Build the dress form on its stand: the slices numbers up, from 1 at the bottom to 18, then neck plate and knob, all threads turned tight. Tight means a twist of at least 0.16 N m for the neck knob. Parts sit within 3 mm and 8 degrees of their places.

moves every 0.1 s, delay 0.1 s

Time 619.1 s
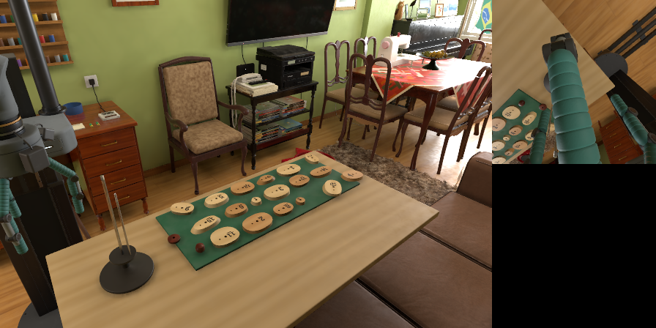C529 R398607369500600500420500440128e357513405

hold
R506500502
R516500505500499500500
R530500509500498500500
R542500512500498500496
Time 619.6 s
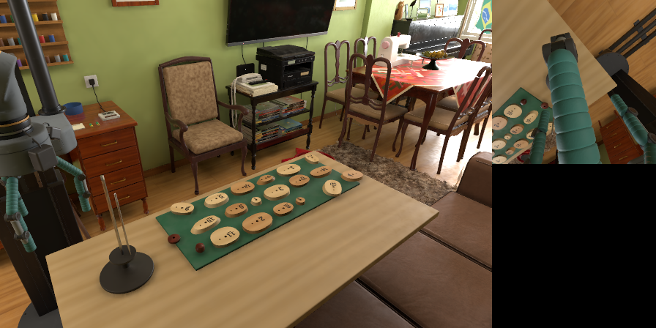C529 R405607371500600500421500438128e361515406

R551500517500497500500
R556500522499497500494
R556500528499497500500
R553500536499497500500
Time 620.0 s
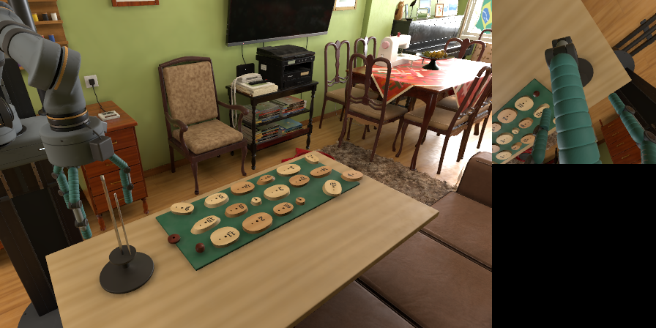C529 R428607382499600500424499435121e378522411

R545500543499496499500
R537500550500496499496
R525500556500497499500
R514501560500497500497
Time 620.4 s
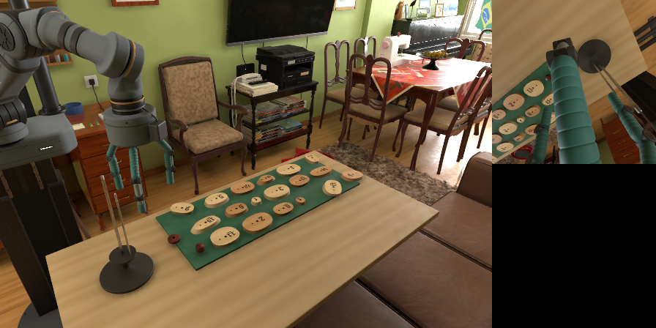C529 R443608404499600500427499432117e389524423

R504506561500496500500
R498515560500496500500
R496526554500496500500
R495537548500497500496
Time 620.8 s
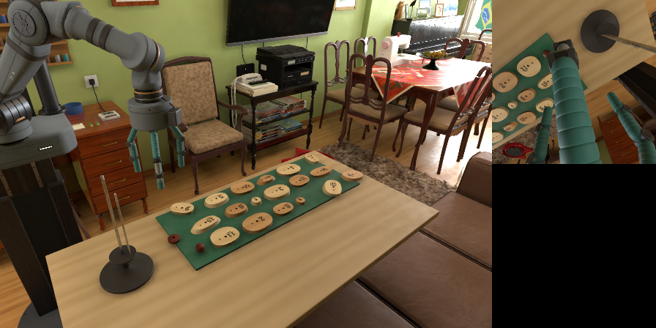C529 R443614430499600498431498427115e388520436

R494545544501497500500
R493547542501496500500
R493547541500496500500
R494547541500497500497
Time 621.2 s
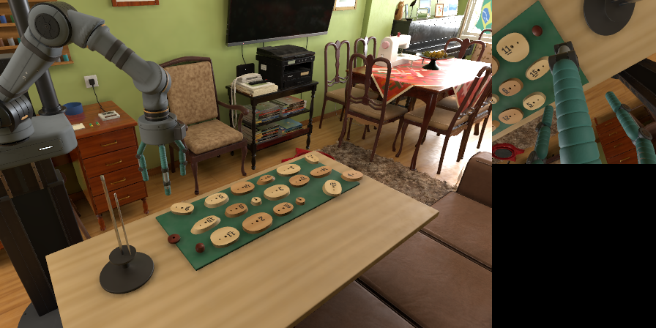C529 R439634448498600498435497424111e393524446

R494548541501497499500
R494548540501497499500
R494545537500497500500e514527525
R495540533500497500500
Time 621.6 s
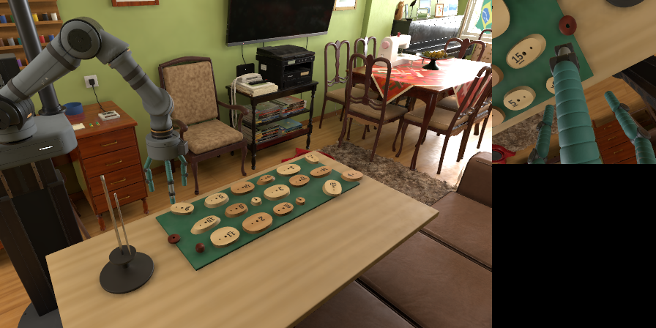C529 R435655466498600498438497421108e401535458

R496533523
R498524512501499499497
R500514504
R501505501
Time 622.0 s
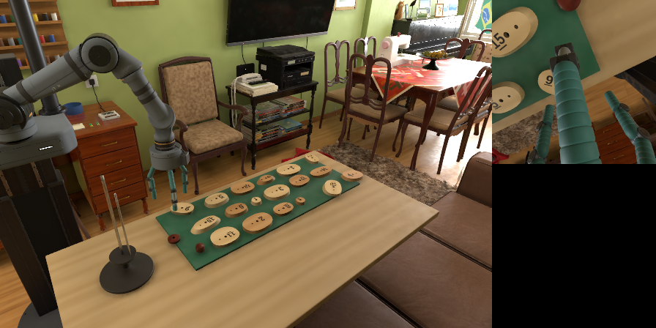C529 R434666472498600498440497420105e404543464

hold
hold
hold
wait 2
B500504500
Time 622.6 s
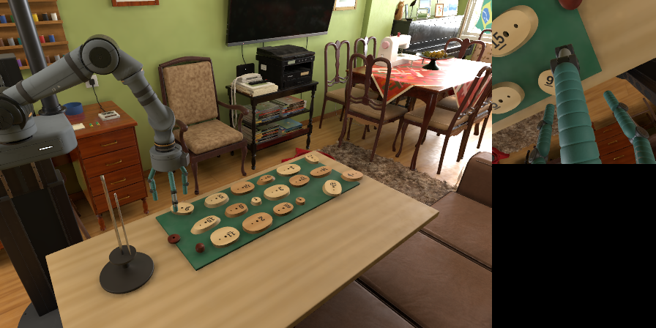C529 R434667473499600498440498420105e404543464

B500511500
R501501500 B500520500
B500527500
B500534500
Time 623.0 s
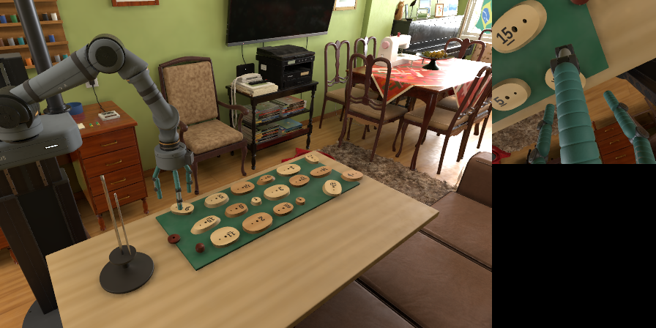C529 R440667477499600498440498420105e410543468

B500541500
B500547500
B500552500
B500557500
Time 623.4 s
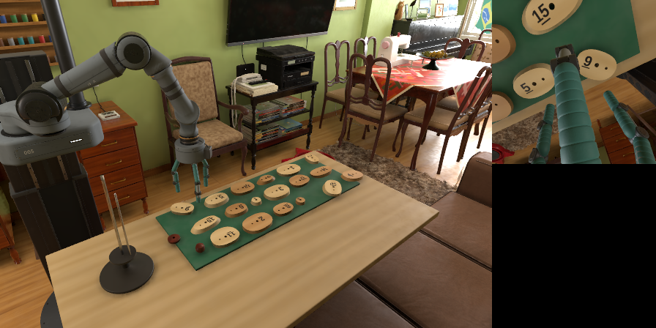C529 R456667489499600498440498420105e426543480

B500561500
B500564500
B500567500
B500569500
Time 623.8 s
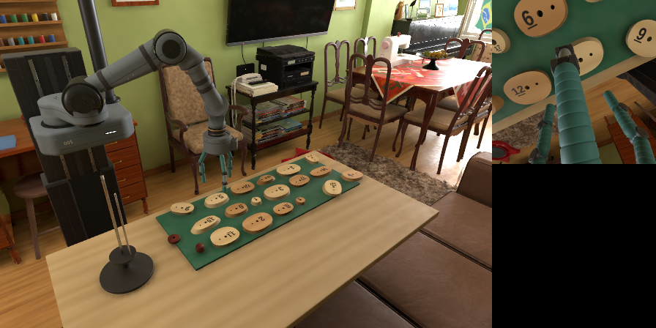C529 R478667506499600498440498420105e449543497

B500570500
B500571500
B500570500
B500569500
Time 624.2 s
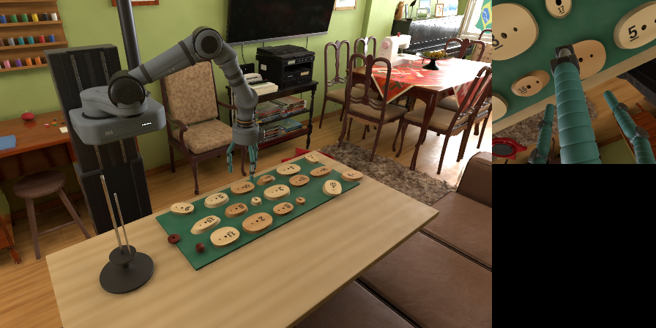C529 R503667525499600498440498420105e474543516

B500566500
B500564500
B500560500
B500555500
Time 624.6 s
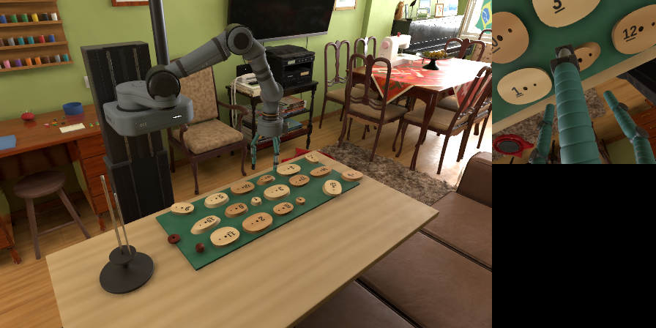C529 R526667542499600498440498420105e497543533

B500550500
B500545500
B500539500
B500532501
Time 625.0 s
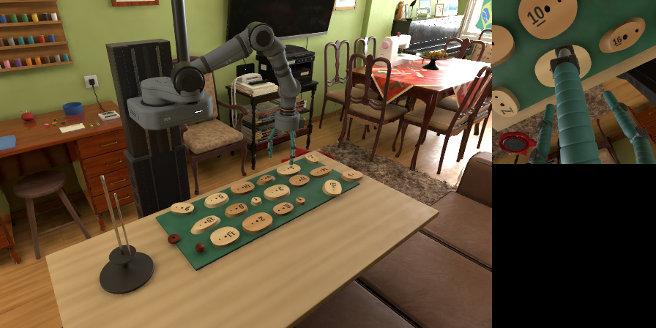C529 R542667554499600498440498420105e513543545

B500524501
B500517500
B500510499
hold
